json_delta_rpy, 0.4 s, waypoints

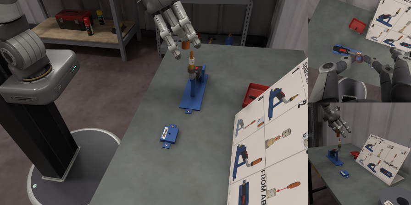R 640 24 300, 50 2 -87, 14 -99 6, 18, tips 0 -23 174, 30 94 177, 0 19 176, -30 95 176. Camera 708 -630 629, -21 71 -68, 98 19 -9

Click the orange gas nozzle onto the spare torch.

{"arm": {"position": {"x": 19.0, "y": 0.3, "z": -17.4}, "rotation": {"roll": 0.0, "pitch": 0.2, "yaw": 0.0}, "grip": 0.02, "thumb": {"thumb_x": 0.0, "thumb_y": 28.1, "thumb_z": -13.0}, "index": {"index_x": 0.0, "index_y": -0.3, "index_z": 0.1}, "middle": {"middle_x": 0.0, "middle_y": -43.0, "middle_z": -25.0}, "ring": {"ring_x": 0.0, "ring_y": -0.4, "ring_z": 0.2}}}
